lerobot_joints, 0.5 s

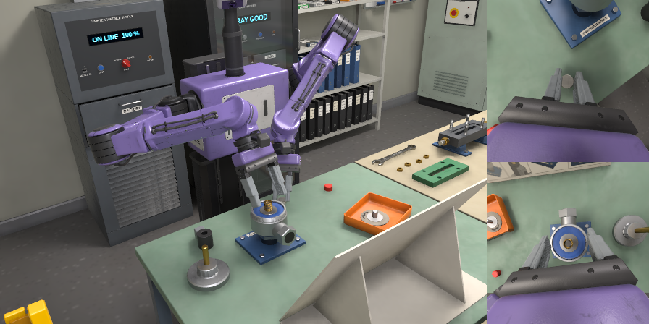R joints 97 61 97 120 46 100 24, 522 -205 145, 48 5 -88, 9 -100 0, 70. L joints 137 4 52 121 71 33 71, 408 -83 42, 38 -37 -85, -70 -72 0, 25. Torso joints 676. Camera 1247 -691 666, -78 45 -44, 53 85 -7
{"right_j1.pos": 97.2, "right_j2.pos": 61.0, "right_j3.pos": 97.3, "right_j4.pos": 120.2, "right_j5.pos": 46.0, "right_j6.pos": 99.9, "right_j7.pos": 23.6, "right_grip.pos": 74, "left_j1.pos": 136.9, "left_j2.pos": 3.8, "left_j3.pos": 52.3, "left_j4.pos": 121.0, "left_j5.pos": 71.1, "left_j6.pos": 32.8, "left_j7.pos": 71.3, "left_grip.pos": 27, "t1.pos": 675.8}

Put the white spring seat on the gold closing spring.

{"right_j1.pos": 102.8, "right_j2.pos": 65.5, "right_j3.pos": 94.4, "right_j4.pos": 104.8, "right_j5.pos": 54.6, "right_j6.pos": 112.3, "right_j7.pos": 8.9, "right_grip.pos": 74, "left_j1.pos": 139.9, "left_j2.pos": 8.3, "left_j3.pos": 62.7, "left_j4.pos": 109.4, "left_j5.pos": 97.0, "left_j6.pos": 46.1, "left_j7.pos": 38.3, "left_grip.pos": 0, "t1.pos": 675.8}
